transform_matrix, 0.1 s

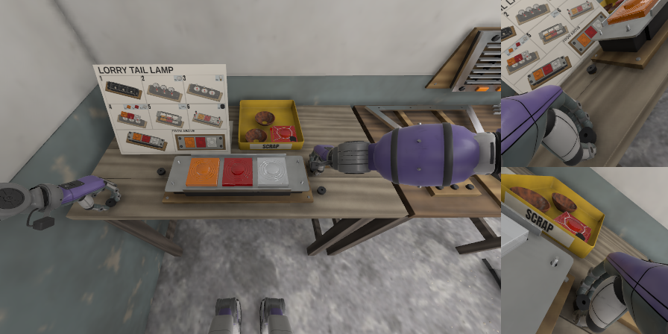R 474 -227 -4, 0 0 -100, 100 -3 0, 19, tips 15 30 124, 24 64 125, 6 64 124, -10 40 62. L 347 440 -4, 0 0 -100, -93 37 0, 18, tips 15 -29 124, 24 -63 125, 7 -62 125, -10 -40 60. Base. Head 0 54. Camera 110 0 514, 58 0 -81, 0 -100 0
right matrix: 0.028 1.000 0.001 0.474 1.000 -0.028 0.003 -0.227 0.003 0.001 -1.000 -0.004; gripper: 0.019; thumb: 0.015 0.030 0.124; index: 0.024 0.064 0.125; middle: 0.006 0.064 0.124; ring: -0.010 0.040 0.062
left matrix: -0.371 -0.928 0.001 0.347 -0.928 0.371 -0.001 0.440 0.001 -0.002 -1.000 -0.004; gripper: 0.018; thumb: 0.015 -0.029 0.124; index: 0.024 -0.063 0.125; middle: 0.007 -0.062 0.125; ring: -0.010 -0.040 0.060
base: 0.000 0.000 0.000
head: -0.001 0.948

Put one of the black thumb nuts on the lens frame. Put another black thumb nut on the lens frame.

right matrix: 0.028 1.000 0.001 0.474 1.000 -0.028 0.003 -0.227 0.003 0.001 -1.000 -0.003; gripper: 0.004; thumb: 0.016 0.044 0.120; index: 0.023 0.056 0.123; middle: 0.006 0.056 0.122; ring: -0.010 0.040 0.059
left matrix: -0.372 -0.928 0.002 0.347 -0.928 0.372 -0.001 0.440 0.001 -0.002 -1.000 -0.003; gripper: 0.004; thumb: 0.017 -0.050 0.117; index: 0.022 -0.052 0.121; middle: 0.006 -0.053 0.121; ring: -0.010 -0.040 0.058
head: -0.001 0.946
